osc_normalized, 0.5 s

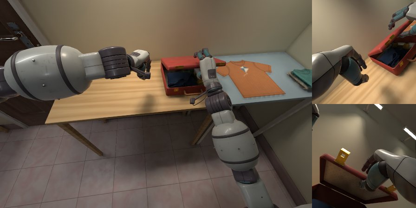R 743 -274 196, 93 1 -36, 36 0 93, 36, tips 21 30 153, 30 86 154, 6 86 154. L 704 -5 180, 28 -12 -95, -89 35 -30, 22, tips 21 -37 153, 30 -79 154, 6 -79 154. Base. Head -6 54. Camera 210 -8 598, 59 -6 -81, -10 -99 0

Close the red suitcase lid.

[-0.022, 0.003, -0.043, 0.000, 0.000, 0.000, 0.40, 0.000, 0.000, 0.000, 0.000, 0.000, 0.000, 0.000, 0.000, 0.000, 0.000, 0.000, 0.000, 0.000, 0.000, 0.000, 0.64, 0.000, 0.000, 0.000, 0.000, 0.000, 0.000, 0.000, 0.000, 0.000, 0.000, 0.000, 0.000, 0.000, 0.000]
